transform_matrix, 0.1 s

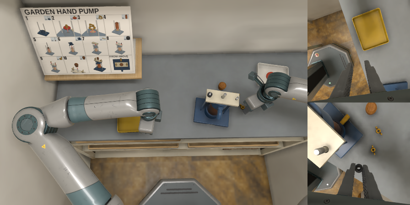R 528 -259 939, -1 0 -100, 42 -91 0, 19. L 451 179 1009, 0 0 -100, 98 -18 0, 31. Base. Camera 208 165 1916, 35 -1 -94, -3 -100 0
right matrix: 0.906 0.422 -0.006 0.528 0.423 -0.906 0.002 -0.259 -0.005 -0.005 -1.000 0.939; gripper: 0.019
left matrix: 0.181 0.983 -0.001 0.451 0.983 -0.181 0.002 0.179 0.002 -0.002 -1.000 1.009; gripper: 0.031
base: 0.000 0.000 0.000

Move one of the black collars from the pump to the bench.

right matrix: 0.937 0.350 0.002 0.520 0.350 -0.937 0.003 -0.279 0.002 -0.002 -1.000 0.869; gripper: 0.008
